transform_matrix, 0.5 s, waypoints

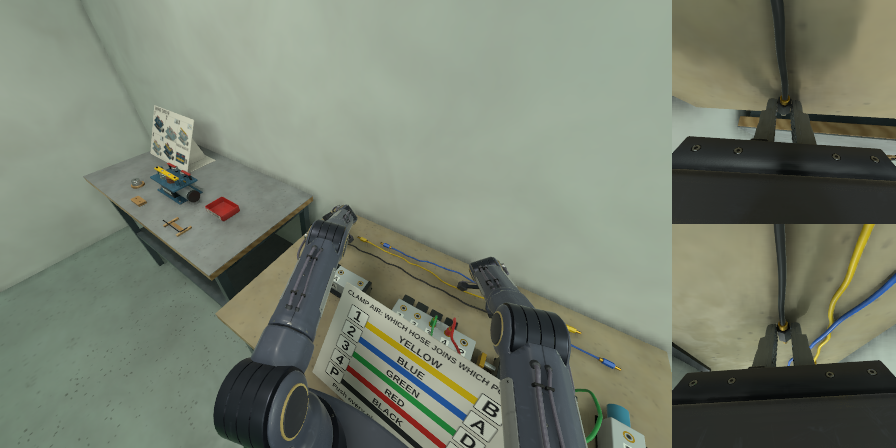R 682 -153 21, 15 -52 -84, 98 18 7, 16. L 677 568 20, 21 62 -75, -97 24 -7, 16. Base. Camera 44 50 795, 60 43 -68, 58 -81 0
right matrix: -0.110 0.982 0.153 0.682 0.834 0.175 -0.524 -0.153 -0.541 0.070 -0.838 0.021; gripper: 0.016
left matrix: -0.142 -0.968 0.208 0.677 -0.744 0.243 0.623 0.568 -0.653 -0.066 -0.754 0.020; gripper: 0.016
base: 0.000 0.000 0.000

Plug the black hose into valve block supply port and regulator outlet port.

right matrix: -0.138 0.972 0.189 0.665 0.933 0.191 -0.304 -0.154 -0.332 0.135 -0.934 0.099; gripper: 0.000
left matrix: -0.153 -0.960 0.233 0.663 -0.866 0.244 0.437 0.528 -0.477 -0.135 -0.869 0.097; gripper: 0.000
